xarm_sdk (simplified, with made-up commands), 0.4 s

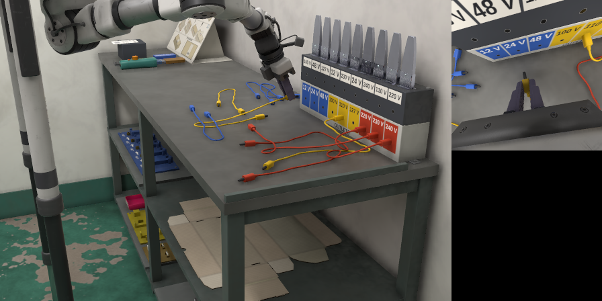R 821 -48 78, 43 -2 -90, -6 -100 0, 13. Base. Camera 22 -1338 489, 39 85 -36, 91 -42 -1
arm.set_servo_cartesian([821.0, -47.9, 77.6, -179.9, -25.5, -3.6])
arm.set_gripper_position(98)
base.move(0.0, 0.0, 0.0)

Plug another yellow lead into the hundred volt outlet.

arm.set_servo_cartesian([840.0, -139.1, 61.5, -180.1, -26.3, -4.1])
arm.set_gripper_position(0)
base.move(0.1, 0.0, 0.0)
